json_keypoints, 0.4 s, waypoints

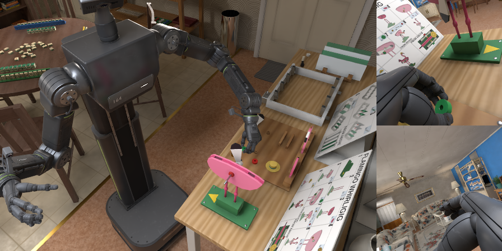R 345 -409 385, 67 70 -24, 73 -58 35, 81, tips 13 -10 103, 18 89 104, 3 90 105, -11 90 102, -24 88 86. L 443 286 81, -11 -24 -97, -91 42 0, 17, tips 12 -23 105, 20 -52 105, 5 -53 105, -9 -36 47, -18 -35 43. Base. Camera 868 -386 981, -54 47 -70, 69 73 -4
{"right": {"points": [264.7, -493.2, 413.1, 308.2, -379.5, 367.1, 382.1, -438.0, 402.3], "thumb": [12.5, -10.3, 103.3], "index": [17.8, 89.0, 104.3], "middle": [3.3, 89.6, 105.3], "ring": [-10.6, 89.9, 102.2], "little": [-23.6, 87.8, 85.8]}, "left": {"points": [455.5, 314.5, 197.2, 426.0, 294.0, 81.2, 459.7, 278.4, 81.3], "thumb": [12.3, -22.6, 104.5], "index": [20.0, -51.6, 104.9], "middle": [4.5, -52.9, 105.3], "ring": [-8.5, -35.8, 47.0], "little": [-18.1, -34.9, 43.0]}, "base": [0.0, 0.0, 0.000]}

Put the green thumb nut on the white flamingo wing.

{"right": {"points": [264.7, -493.3, 412.9, 308.3, -379.6, 367.0, 382.1, -438.2, 402.3]}, "left": {"points": [481.2, 322.8, 219.4, 452.6, 253.8, 124.9, 474.4, 250.6, 123.1], "thumb": [13.2, -34.6, 101.5], "index": [19.2, -47.1, 103.4], "middle": [4.4, -46.3, 102.6], "ring": [-9.0, -35.3, 47.5], "little": [-17.8, -34.9, 43.0]}}
